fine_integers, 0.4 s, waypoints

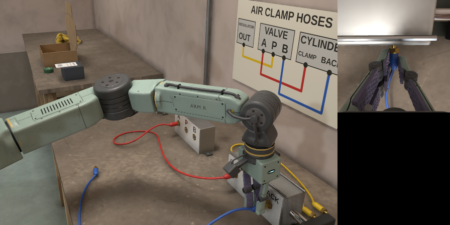R 824 -253 63, 8 0 -100, -2 -100 0, 14. Base. Camera 371 -741 579, 38 83 -40, 91 -42 0
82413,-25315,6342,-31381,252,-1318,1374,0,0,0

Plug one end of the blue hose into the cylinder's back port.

83936,-25357,6342,-31394,248,-1305,0,-27,17,1
